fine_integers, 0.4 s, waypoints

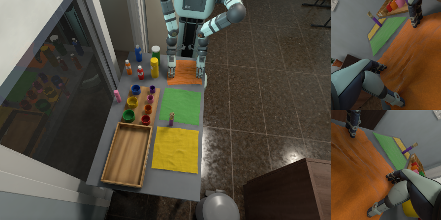R 451 -74 1, 1 -1 -100, 98 18 1, 81, tips 12 -11 103, 18 89 104, 3 90 105, -11 91 103. L 421 96 0, 1 0 -100, -99 -11 -1, 81, tips 13 11 103, 18 -85 105, 3 -90 105, -11 -90 102. Base. Camera 1318 19 971, -49 -8 -87, -18 98 1
45087,-7357,61,20056,24070,8,8060,1223,-1054,10320,1771,8910,10412,329,8957,10545,-1100,9059,10256,42112,9624,42,-23355,20999,-118,8060,1271,1064,10314,1778,-8534,10545,338,-8987,10519,-1066,-8966,10242,0,0,0

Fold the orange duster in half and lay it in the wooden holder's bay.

45079,-7442,-451,20057,24069,3,8053,1231,-991,10346,1764,8886,10415,328,9011,10480,-1092,8979,10259,42055,9565,-467,-23360,20997,-118,8060,1274,1084,10362,1774,-8931,10445,333,-8971,10523,-1059,-8909,10242,1,0,0
